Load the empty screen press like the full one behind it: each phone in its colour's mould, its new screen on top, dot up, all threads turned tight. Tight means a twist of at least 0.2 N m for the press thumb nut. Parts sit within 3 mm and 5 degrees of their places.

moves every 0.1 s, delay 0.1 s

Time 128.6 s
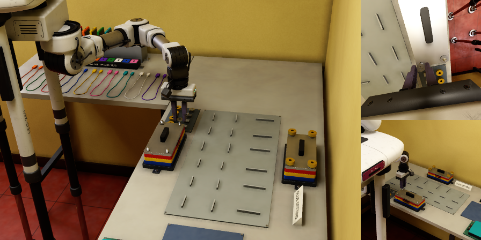C531 R492716609500600499403500523021e453664690

R500504500
R500504500
R500505500
R500507500
R500506500
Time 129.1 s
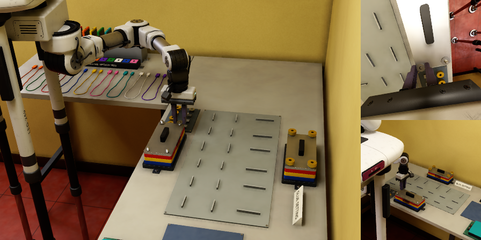C531 R492719609500600499403500523021e453665690

R500504500
R500502500
R500501500
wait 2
R500501500500500500510
R500501500500500500509
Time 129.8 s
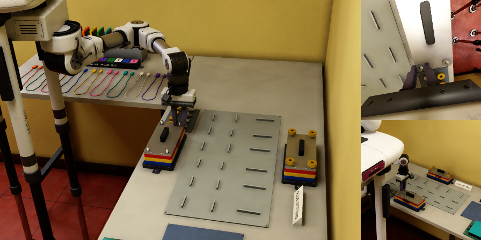C531 R492720609500600499403500523021e453666690

hold
hold
hold
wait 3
R500495500
R500488500500500500503
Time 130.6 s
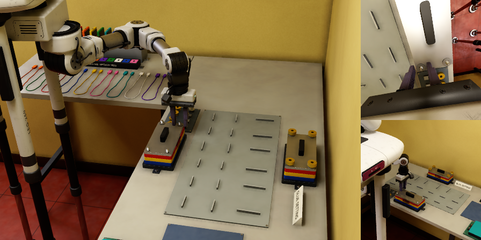C531 R492720609500600499403500523030e453665690

R501476504
R502470510
R505477526e482492513
R508489542e472500517
R510497550
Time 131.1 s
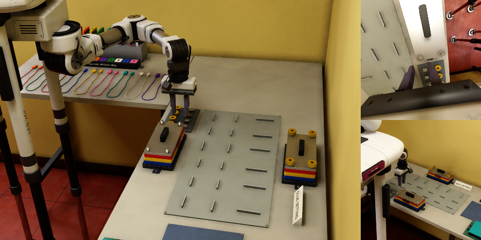C531 R494709616500600499403500523033e446661695

R510500551
R510501551
R510501551501500500500
R510504550
R509509547
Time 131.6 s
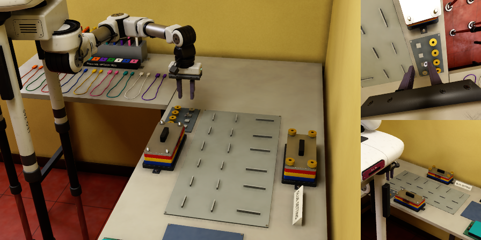C531 R499709643500600499403500523033e431661703

R508520537
R505531525e488517503
R503538513e494522500
R501537505
R501527500
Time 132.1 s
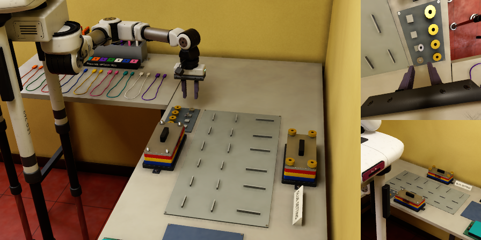C531 R502723657499600499403500523033e425669704

R500518499
R500508500
R499503500
hold
hold
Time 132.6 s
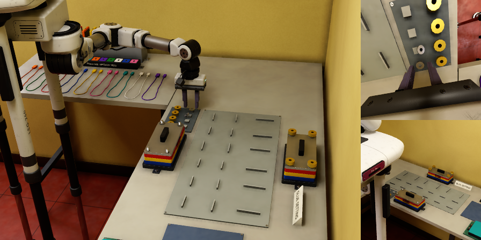C531 R502730657500600500403500523033e425671704

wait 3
R501503500
R502507500
R502508500
R501506499
hold
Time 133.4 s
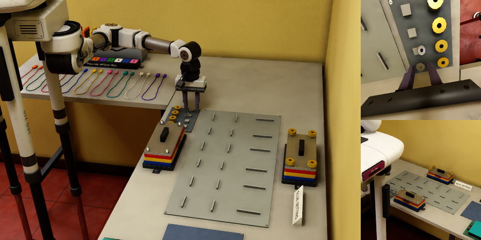C531 R503732657500600500403500523033e425672703

R500501500
R500500500500500499481
hold
R500500500
hold
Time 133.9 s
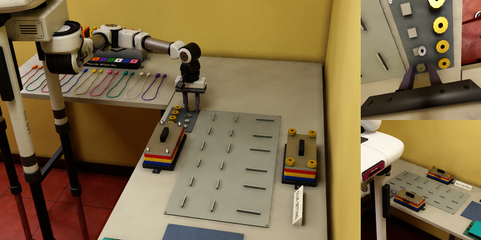C531 R503732657501600500403501523021e425672703

hold
hold
hold
R500500500500500500504
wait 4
R500494500
R499487499
R497477493
R494471486
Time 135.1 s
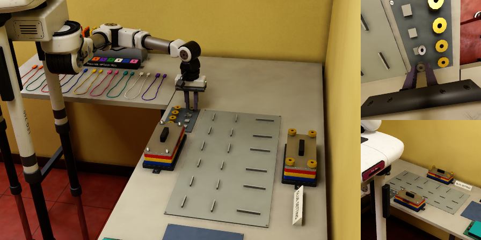C531 R502729656501600500403501523021e425670704

R488476471e509492498
R483485458e513499496
R481491451
R480492450
R480492450
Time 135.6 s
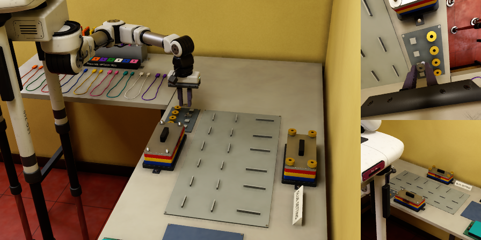C531 R495719638501600500403501523021e432667702

R480492450499500501500
R480492451
R480491451e534500482
R480491451e537499478
R480492450e540497473
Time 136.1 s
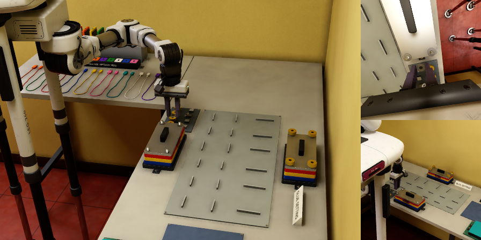C531 R484715612500600500403500523021e449666693

R480492450e541495469
R480492451e541495464
R480492451e541494459
R480492451e539495457
R482492454
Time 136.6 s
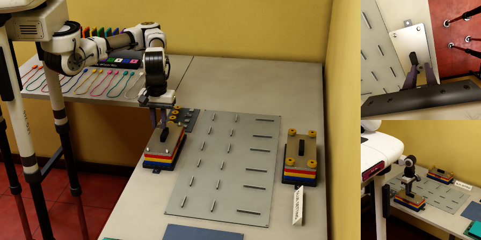C531 R473710586500600500403500523021e470663673

R484494460
R489501473
R494506485
hold
R499502498
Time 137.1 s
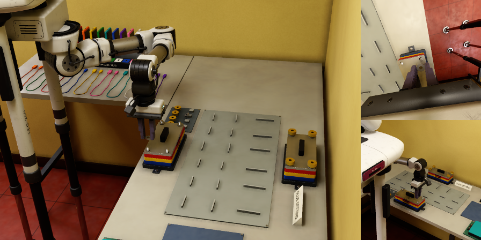C531 R467710571500600500403500523021e479662660

hold
R500500500
hold
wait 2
R500504500500500500490
R500508500
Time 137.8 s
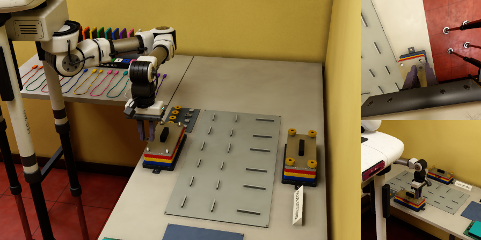C531 R467711571500600499403500523021e479662660

R500511500
R500512500
R500511500
R500508500
R500506500
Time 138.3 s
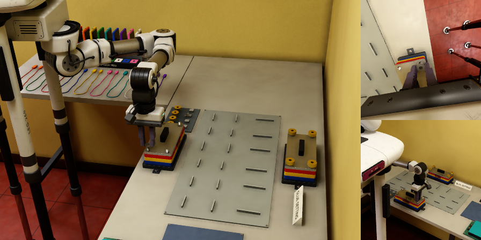C531 R467716571500600500403500523021e478664661

R500505500
R500505500
R500505500
R501506500
R501506500
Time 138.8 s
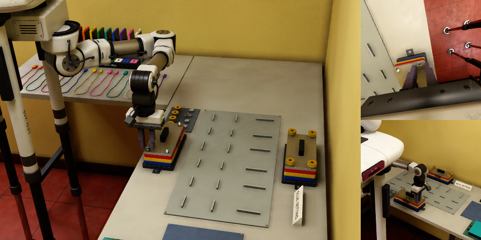C531 R467718571500600499403500523021e478665661

R501506500
R501506500
R501506500
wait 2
R501503500
R500501500501500500500
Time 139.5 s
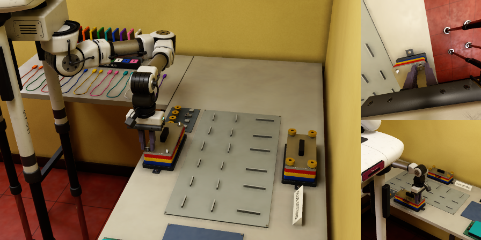C531 R467719571500600499403500523020e478666661

R500501500505500499500
R500501500510500498500
R500501500513500497500
R500501500515500497500
R500500500515500497500e513456461
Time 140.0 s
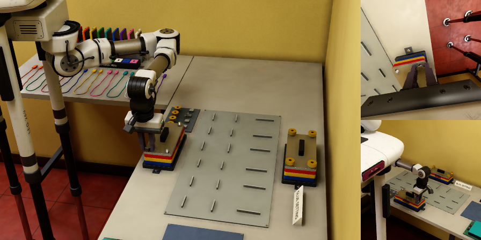C531 R467719571504598517403500523020e484660649

R500500500515500496500e510448458
R500500500515500496500e507455460
R500500500513500497500e504471464
R501500499508500499500
Re500493491
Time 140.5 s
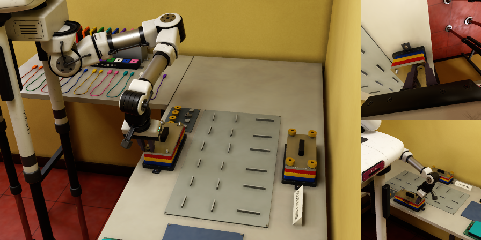C531 R467719571509591540403500523020e487641631

R500501499
hold
hold
R500501499499500500510
hold
hold
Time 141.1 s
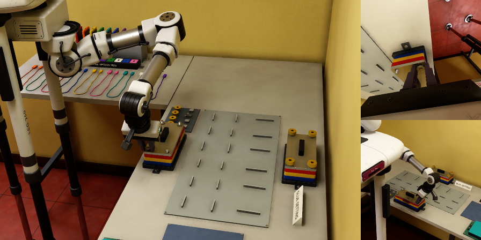C531 R467719571510591540403500523027e487640631

hold
hold
hold
R500495501
R500488502499498499500
R504482511495492496500
